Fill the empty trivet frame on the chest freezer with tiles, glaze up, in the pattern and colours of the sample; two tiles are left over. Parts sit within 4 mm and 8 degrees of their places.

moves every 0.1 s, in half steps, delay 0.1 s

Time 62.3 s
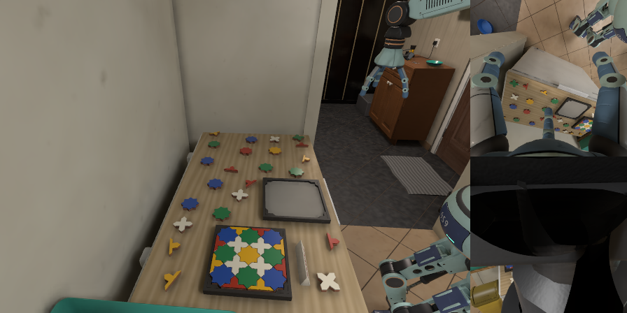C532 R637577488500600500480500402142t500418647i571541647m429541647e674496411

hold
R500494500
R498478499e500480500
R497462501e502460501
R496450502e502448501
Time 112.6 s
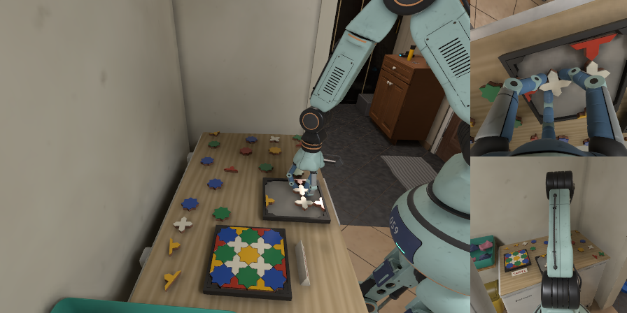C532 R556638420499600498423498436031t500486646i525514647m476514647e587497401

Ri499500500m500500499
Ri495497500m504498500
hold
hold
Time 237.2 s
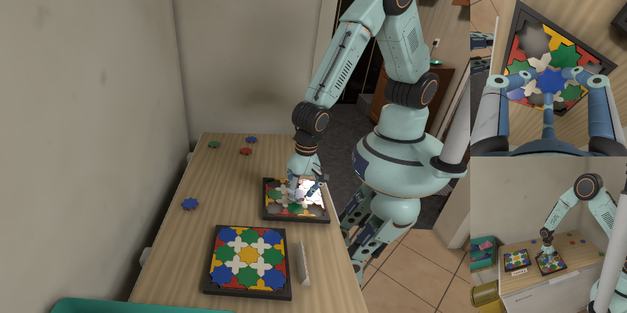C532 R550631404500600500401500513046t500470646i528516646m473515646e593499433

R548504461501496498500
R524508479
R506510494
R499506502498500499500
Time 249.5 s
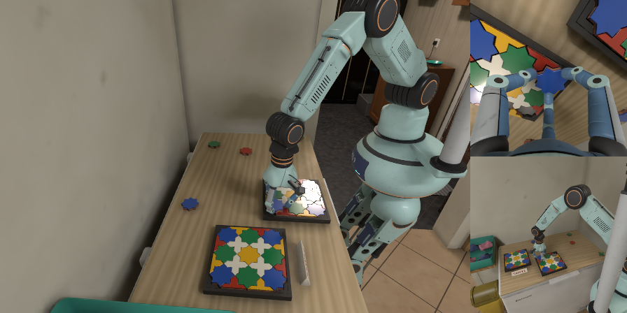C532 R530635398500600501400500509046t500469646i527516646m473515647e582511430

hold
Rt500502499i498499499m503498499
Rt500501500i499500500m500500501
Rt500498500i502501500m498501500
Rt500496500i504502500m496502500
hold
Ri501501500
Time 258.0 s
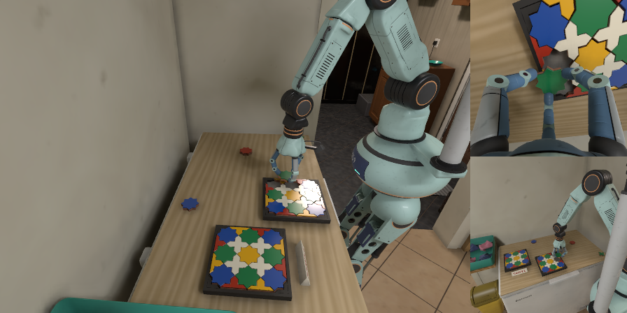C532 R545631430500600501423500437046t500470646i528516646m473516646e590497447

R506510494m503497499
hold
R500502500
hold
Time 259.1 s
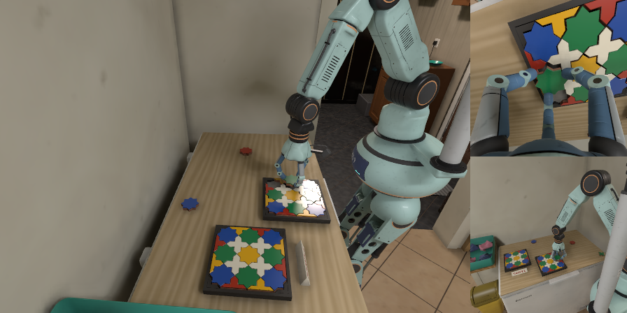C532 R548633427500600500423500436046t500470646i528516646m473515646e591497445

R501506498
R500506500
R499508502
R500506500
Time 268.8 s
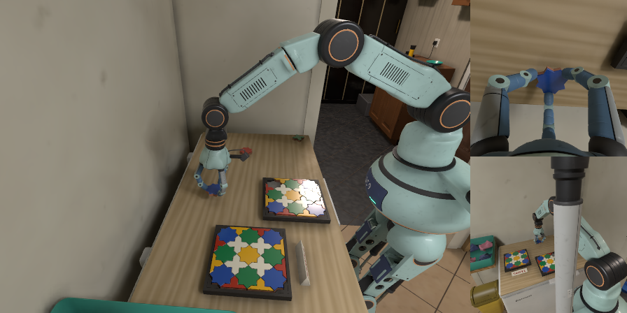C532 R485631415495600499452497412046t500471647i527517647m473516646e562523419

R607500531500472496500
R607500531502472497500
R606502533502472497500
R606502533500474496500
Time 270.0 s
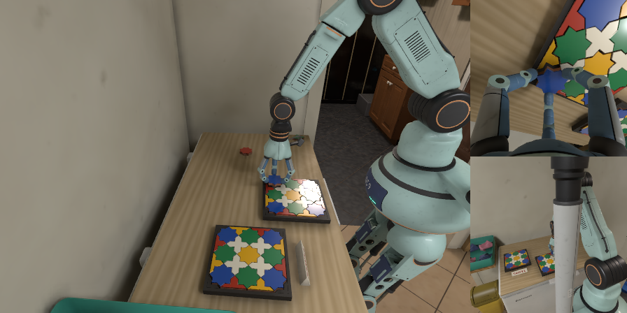C532 R532633429498600498491498400046t500471647i527517647m473516646e582498427

hold
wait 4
R499502502501500498500
R499506502
R498508499
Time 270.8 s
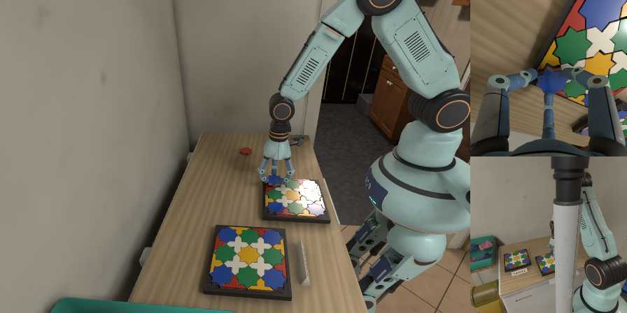C532 R532633429499600499491499400046t500471647i527517647m473516646e582499427

R498508499
R500506500
R502506501
hold
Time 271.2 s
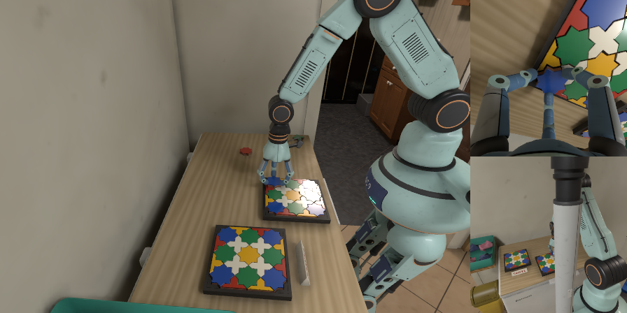C532 R532635429499600499491499400046t500471647i527517647m473516646e580500427

hold
Rt500504499i496496498m504497499
Rt500502499i498498499m502499499
Rt500499500i501500500m499500500
Rt500497500i502501500m498501500
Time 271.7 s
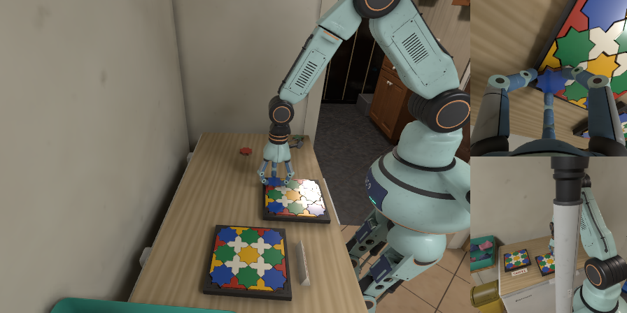C532 R532635429499600499491499400047t500470647i528516646m473516646e580500427

Rt500496500i504502500m496502500
Rt500493500i505503500
Ri503502500
Rt500497500m498501500
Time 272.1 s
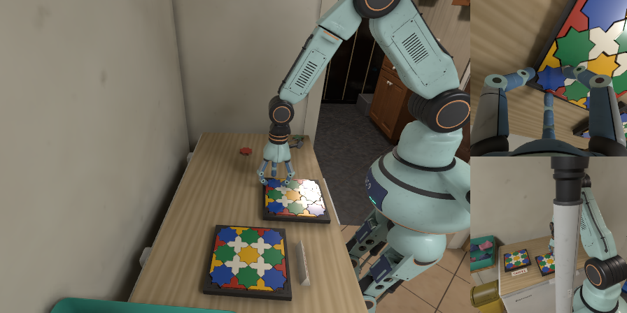C532 R532635429499600499491499400055t500465647i531518646m469518646e580500427

hold
hold
R498486499t500492500i507504500m492504500
R498466499500498500500t500480500i518510500m482510500
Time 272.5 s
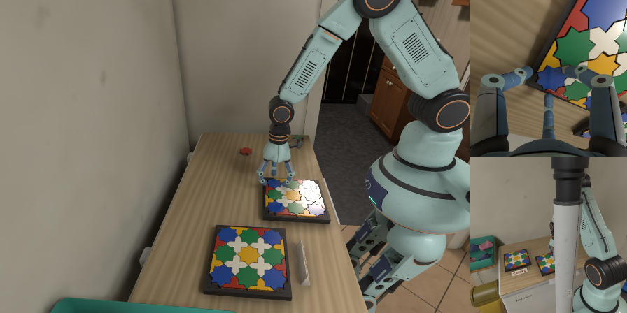C532 R532635429499600499491499400060t500462647i533519646m467519646e580500427

R501438498500490500500t500470500i527515500m474515500
R504420493500482500500t500464499i532518500m469518500
R511414469500478500500t500478500
R517422443501480498500t500490500
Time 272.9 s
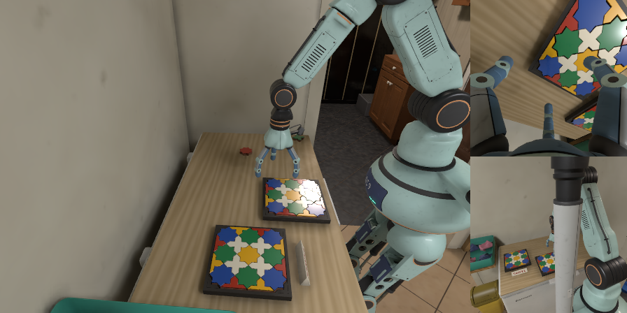C532 R533621428499600499500499400133t500425647i565537648m436537647e588493426

R524438419501480498500t500495499
R529458406501478498500m499501500
R532472401501478498500t500499499
R532478396500478500500
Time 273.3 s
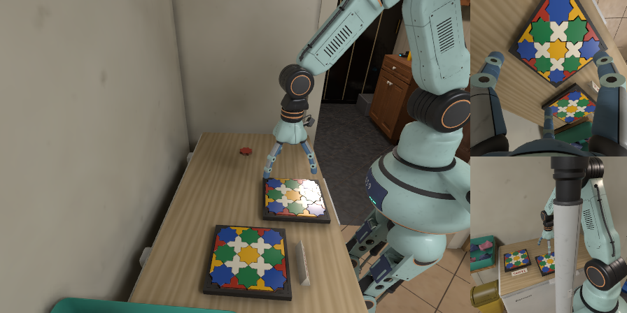C532 R538608409499600500516500401142t500417646i571541647m429541646e599486419

R532480401498480499500
R530482409499480497500
R522486430498484499500
R514490452498490499500
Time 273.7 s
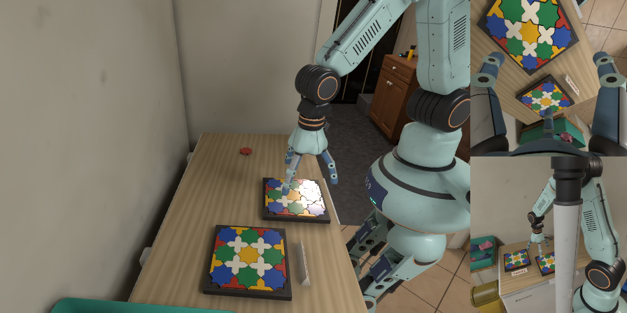C532 R545604389500600501532501405142t500419646i571541647m429541646e605484412

R507494476
R502498492
hold
hold
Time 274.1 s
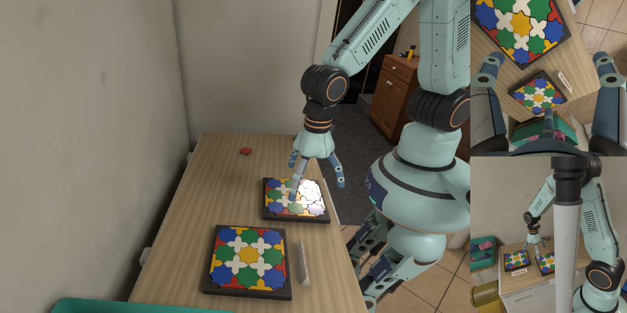C532 R546603384500600500534500406142t500419646i571541647m429541646e606484410

hold
hold
hold
hold
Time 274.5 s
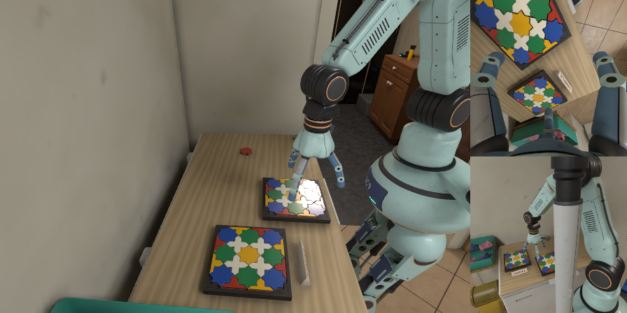C532 R546603384500600500534500406142t500418646i571541647m429541646e606484410

hold
hold
hold
hold
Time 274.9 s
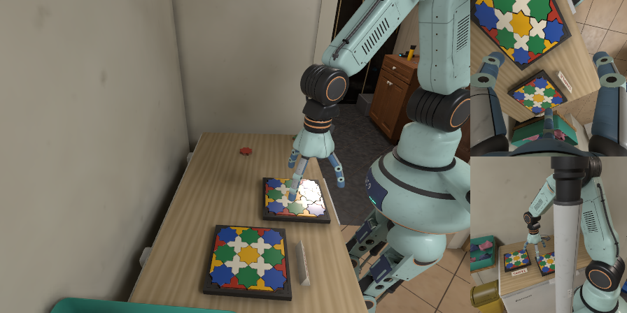C532 R546603384500600500534500406142t500418646i571541647m429541646e606484410

done
